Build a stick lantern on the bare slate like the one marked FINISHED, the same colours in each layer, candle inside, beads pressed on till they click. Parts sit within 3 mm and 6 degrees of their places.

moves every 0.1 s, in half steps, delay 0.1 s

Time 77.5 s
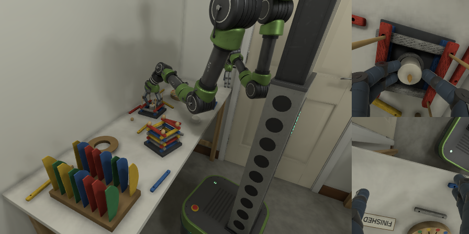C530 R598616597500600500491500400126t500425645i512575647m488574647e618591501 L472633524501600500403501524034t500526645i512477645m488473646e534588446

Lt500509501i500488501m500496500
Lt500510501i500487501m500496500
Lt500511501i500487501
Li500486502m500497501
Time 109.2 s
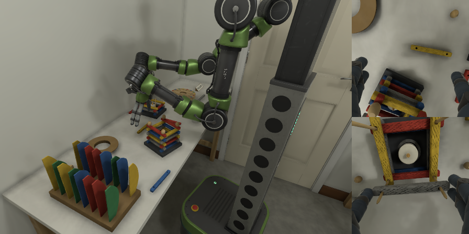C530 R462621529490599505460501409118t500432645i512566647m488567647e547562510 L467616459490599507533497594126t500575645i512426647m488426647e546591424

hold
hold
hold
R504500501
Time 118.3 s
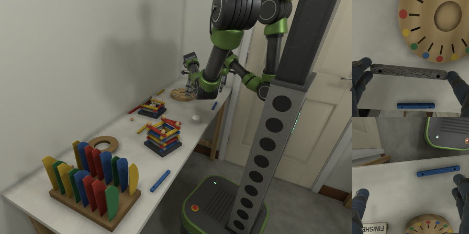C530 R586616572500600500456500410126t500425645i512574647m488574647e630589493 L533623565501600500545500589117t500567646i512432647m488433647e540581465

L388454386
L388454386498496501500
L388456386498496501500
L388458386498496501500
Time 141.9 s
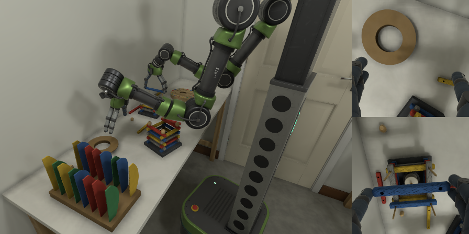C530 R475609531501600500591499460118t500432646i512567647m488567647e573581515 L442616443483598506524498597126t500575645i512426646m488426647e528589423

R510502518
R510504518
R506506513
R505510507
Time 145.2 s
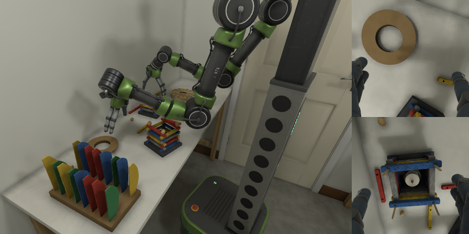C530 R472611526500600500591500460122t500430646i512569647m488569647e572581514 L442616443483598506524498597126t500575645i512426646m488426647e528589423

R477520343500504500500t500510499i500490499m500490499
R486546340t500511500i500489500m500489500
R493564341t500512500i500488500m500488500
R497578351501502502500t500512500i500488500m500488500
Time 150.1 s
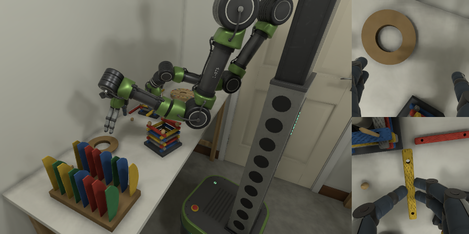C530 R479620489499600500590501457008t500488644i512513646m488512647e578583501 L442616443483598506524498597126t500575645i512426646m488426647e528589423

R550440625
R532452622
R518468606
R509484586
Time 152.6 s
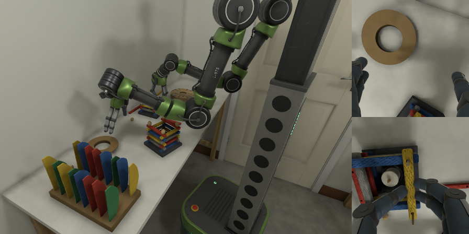C530 R482620519500600500592500461008t500487644i512513646m488512647e583586511 L442616443483598506524498597126t500575645i512426646m488426647e528589423

R503500501
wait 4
R503498501
hold
hold
Rt500509497i500492497m500491497
Rt500499500i500499500m500499500
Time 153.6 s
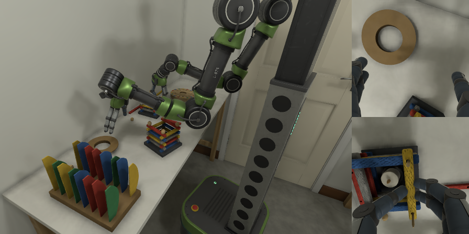C530 R482620520500600500592500461008t500487644i512513646m488512647e583586511 L442616443483598506524498597126t500575645i512426646m488426647e528589423

Rt500499500i500501500m500501500
Rt500498500i500503500m500503500
Rt500497500i500504500m500504500
hold
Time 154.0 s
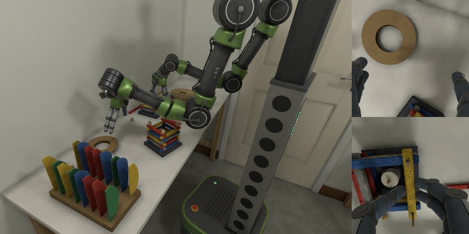C530 R482620520500600500592500461014t500485645i512515647m488515647e583586511 L442616443483598506524498597126t500575645i512426646m488426647e528589423

Rm500504500
Rt500498500i500502500
Rt500498500
hold
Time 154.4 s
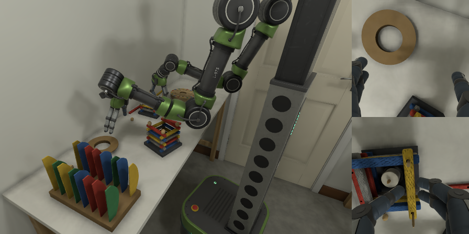C530 R482620520500600500592500461020t500481645i512518647m488519647e583586511 L442616443483598506524498597126t500575645i512426646m488426647e528589423

R503484501
R503460501
R501436516501506502500t500491501i500508500m500508500
R500422542501518502500t500483501i500517500m500516500
R499426581501538504500t500476500i500524500m500523500
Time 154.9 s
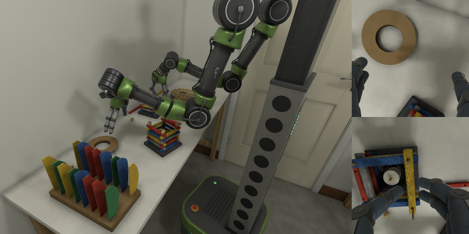C530 R482614521500600500592500460030t500476646i512523647m488523647e581585512 L442616443483598506524498597126t500575645i512426646m488426647e528589423

R497442618500556506500t500474500i500527500m500526500
R501472644501574508500t500473499i500527499m500528499
R505500655501586508500t500473500i500525500m500528499
R513528654501594510500t500476499i500519500m500523499
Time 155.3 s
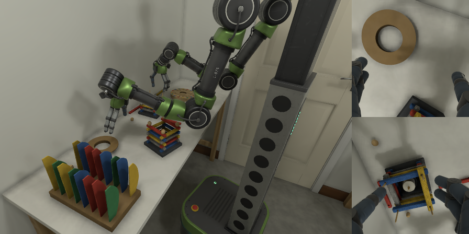C530 R482606539496600500575503434093t500444646i512554647m488554647e576583517 L442616443483598506524498597126t500575645i512426646m488426647e528589423

R518548648500598511500i500514500
R520564643498598511500i500509499m500507499
R520574643498598513500
R515574645498596513500m500501500
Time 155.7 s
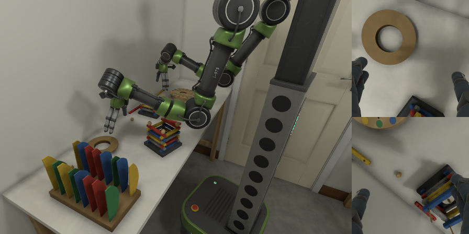C530 R483612560493600502537504407126t500425645i512572647m488573646e575582521 L442616443483598506524498597126t500575645i512426646m488426647e528589423

R508572650496592512500i500501500
R499564649496584512500
R492558642495570510500
R491554620496552508500
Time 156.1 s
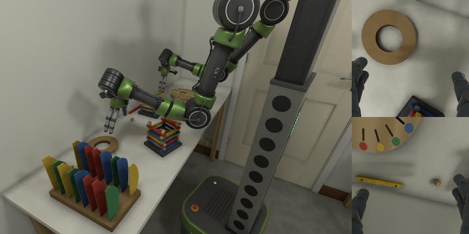C530 R484626586487599504481502402126t500425645i512574646m488574646e566574533 L442616443483598506524498597126t500575645i512426646m488426647e528589423

R494550591499532504500
R497540558
R500524530501506502500
hold
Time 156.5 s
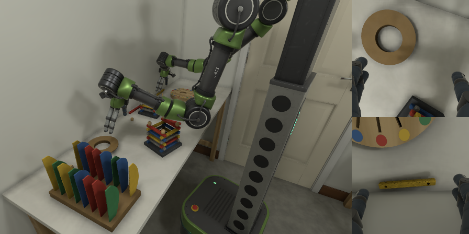C530 R483633600486599506464500407126t500425645i512574647m488574646e561568540 L442616443483598506524498597126t500575645i512426646m488426647e528589423

hold
hold
hold
R496504501
R491508503
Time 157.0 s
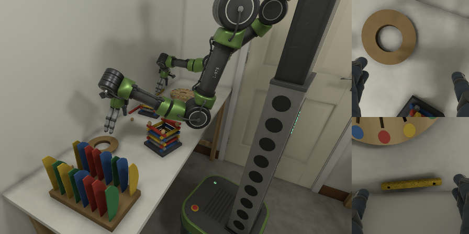C530 R482634601485599506463500407126t500425645i512574647m488574646e560567541 L442616443483598506524498597126t500575645i512426646m488426647e528589423

R487510505
R487512505501498502500
R489520504
R494528502
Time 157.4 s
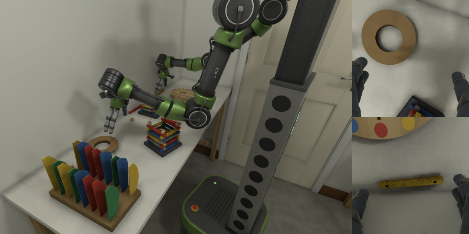C530 R480636602485599506464500407126t500425645i512574647m488574646e557565542 L442616443483598506524498597126t500575645i512426646m488426647e528589423

R498528501
R502526499t500505500i500496500m500495500
R502518499t500511500i500489500m500489500
Rt500504502i500497501m500497501
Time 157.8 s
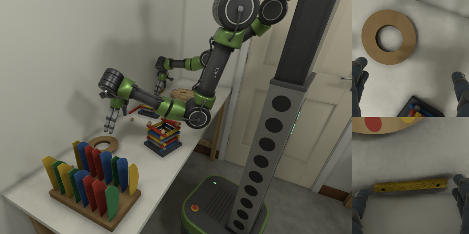C530 R479641602485599506464500407126t500426645i512573647m488573647e555562543 L442616443483598506524498597126t500575645i512426646m488426647e528589423

Rt500502500i500499500m500499500
Rt500503500i500499500m500498500
Rt500505500i500496500m500496500
R503494501
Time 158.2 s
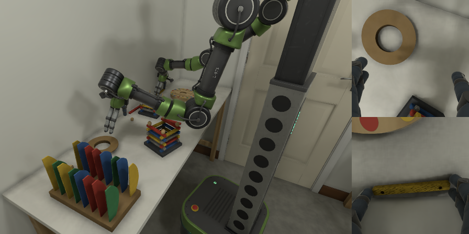C530 R479642602485599506464500407119t500432646i512568647m488567647e555562543 L442616443483598506524498597126t500575645i512426646m488426647e528589423

R502470499
R502442495
R496412472
R487392443500502500500
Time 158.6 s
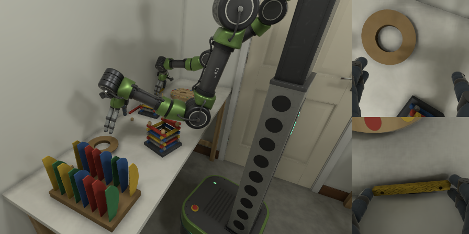C530 R479639602485599506464500407117t500433645i512568647m488566647e556563542 L442616443483598506524498597126t500575645i512426646m488426647e528589423

R478390408
R471398379
R468412359499502498500
R468422348499504498500
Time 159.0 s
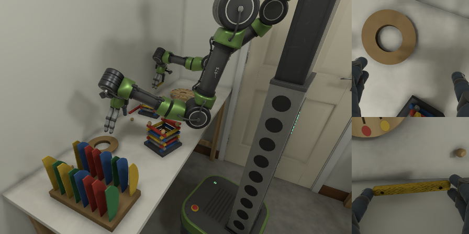C530 R476622590484599507463500407117t500433645i512568647m488566647e558567536 L442616443483598506524498597126t500575645i512426646m488426647e528589423

R471428343
R473434342500504500500
R469446339498504501500
R462460337
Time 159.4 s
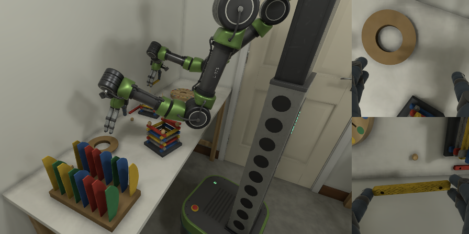C530 R470610566485599507462501408117t500433645i512568647m488566647e555568525 L442616443483598506524498597126t500575645i512426646m488426647e528589423

R456478344
R454494355
R459510383
R470520413
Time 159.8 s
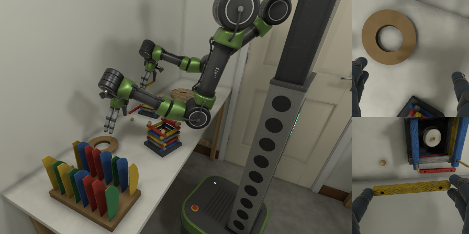C530 R463606541485599507460500408117t500433645i512568647m488566647e550565515 L442616443483598506524498597126t500575645i512426646m488426647e528589423

R484518448
R493510475
hold
R501498497500502500500
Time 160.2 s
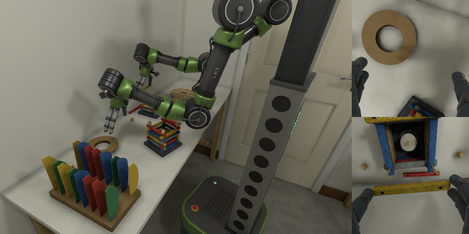C530 R459609530485599507461500408117t500433645i512568647m488566647e547562510 L442616443483598506524498597126t500575645i512426646m488426647e528589423

hold
hold
hold
R510500499
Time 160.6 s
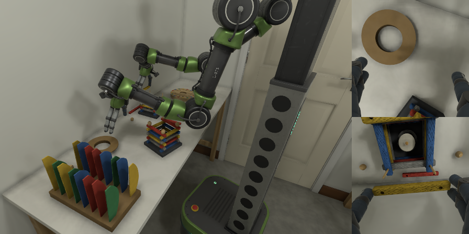C530 R459609529485599507460500408117t500433645i512568647m488566647e547562510 L442616443483598506524498597126t500575645i512426646m488426647e528589423

R518502498
R522504497
R520506495
R514508497
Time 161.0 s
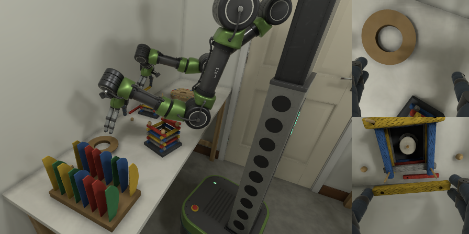C530 R461609529485599507460500408117t500433645i512568647m488566647e548563510 L442616443483598506524498597126t500575645i512426646m488426647e528589423

R510512499
R504514501
R504522501
R503536501
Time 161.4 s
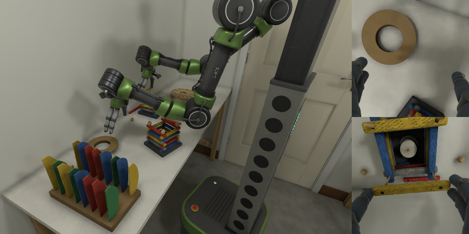C530 R462611529485599507460500408117t500433645i512568647m488566647e550565510 L442616443483598506524498597126t500575645i512426646m488426647e528589423

R504550501
R504546501
R504534499
R502520499
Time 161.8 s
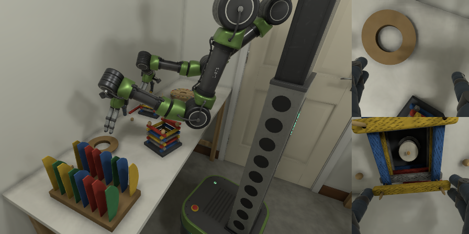C530 R462618529486599507460501408117t500433645i512568647m488566647e550565510 L442616443483598506524498597126t500575645i512426646m488426647e528589423

hold
hold
hold
hold
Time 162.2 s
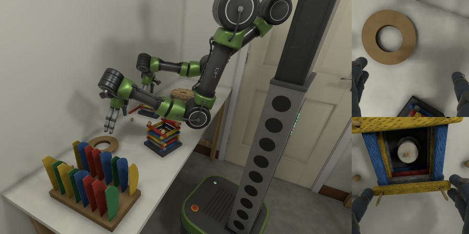C530 R462620529485599507460500408119t500432645i512568646m488567647e550565510 L442616443483598506524498597126t500575645i512426646m488426647e528589423

hold
Rt500502501i500498501m500499501
Rt500499500i500499500m500499500
Rt500498500i500502500m500501500
Rt500497500i500503500m500503500
Rt500496500i500504500m500505500
Rt500495500i500504500m500506500
Rt500496500
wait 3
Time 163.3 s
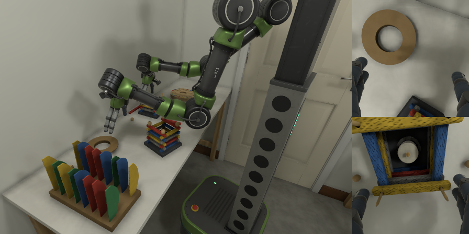C530 R462620529485599507460500408126t500425645i512574646m488574646e550565510 L442616443483598506524498597126t500575645i512426646m488426647e528589423

R504484501 L504500511498508501500
R504462501 L504502530496522501500
R517440500t500502501i500498501m500498501 L507504557494540508500
R539426503503498501500t500504501i500496501m500497501 L510510583492558520500
R573424504505494502500t500501501i500498501m500499501 L513514599492574532500
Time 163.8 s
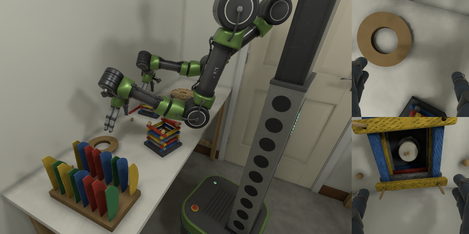C530 R463616529485599507460500408126t500425646i512574646m488574647e550565510 L442616446483598506533500594126t500575645i512426646m488426647e527589424

R608428505509486507500t500503501i500498501m500498501 L517516602489584542500
R634434506512482509500i500498501 L519514597487588547500
R649440509514478510500m500498500 L520514588483590548500
R655448514515478507500i500499500 L521510579479590548500
